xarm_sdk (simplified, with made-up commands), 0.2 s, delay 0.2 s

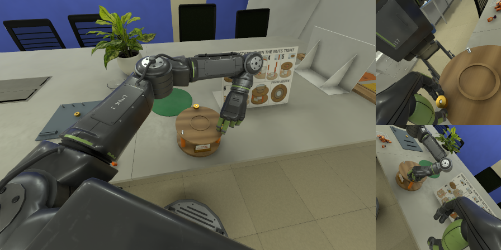R 423 -320 345, -2 -1 -100, 51 86 -2, 36, tips 15 21 125, 23 72 125, 6 73 125, -10 40 66, -22 39 60. L 432 2 130, -1 -1 -100, 100 -8 -1, 25, tips 15 -27 124, 25 -68 126, 6 -67 126, -10 -43 56, -22 -42 51. Base. Head 20 50. Camera 94 23 510, 60 22 -77, 34 -94 0
right.set_servo_cartesian([423.0, -320.1, 344.6, -178.6, -0.7, 149.4])
right.set_gripper_position(319)
right.move_thumb(15.1, 21.2, 124.6)
right.move_index(23.1, 72.0, 125.2)
right.move_middle(5.8, 72.6, 125.2)
right.move_ring(-9.7, 40.0, 65.9)
right.move_little(-21.5, 38.7, 59.7)
left.set_servo_cartesian([432.3, 1.9, 130.3, -179.3, 0.7, 85.6])
left.set_gripper_position(224)
left.move_thumb(15.2, -27.4, 123.7)
left.move_index(24.7, -68.5, 125.6)
left.move_middle(5.7, -66.9, 125.5)
left.move_ring(-10.4, -42.8, 55.8)
left.move_little(-22.0, -42.1, 50.6)
base.move(0.0, 0.0, 0.0)
head.move(20.1, 50.4)

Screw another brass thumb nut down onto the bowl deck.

right.set_servo_cartesian([423.2, -319.4, 344.7, -178.5, -0.7, 149.4])
right.set_gripper_position(321)
right.move_thumb(15.3, 21.4, 124.8)
right.move_index(23.2, 71.9, 125.2)
right.move_middle(5.8, 72.7, 125.2)
right.move_ring(-9.7, 40.0, 65.0)
right.move_little(-21.3, 38.6, 59.7)
left.set_servo_cartesian([432.1, 3.9, 130.5, -179.3, 0.0, 130.9])
left.set_gripper_position(330)
left.move_thumb(15.3, -21.3, 123.8)
left.move_index(23.6, -73.3, 125.2)
left.move_middle(5.7, -74.0, 125.2)
left.move_ring(-10.4, -40.8, 61.4)
left.move_little(-21.1, -39.6, 56.3)
base.move(0.0, 0.1, 0.0)
